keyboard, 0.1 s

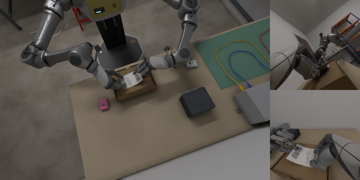R -125 675 311, 63 75 20, 30 1 -95, 15, tips 15 29 134, 16 73 136, 7 47 80, -11 43 71. L -44 654 340, -76 58 -29, 54 82 20, 12, tips 15 -30 135, 17 -69 135, 7 -47 80, -11 -44 71. Base. Camera 765, -8 93 36, 100 9 0

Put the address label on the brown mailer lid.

R> z3 L> d2 w1 x1
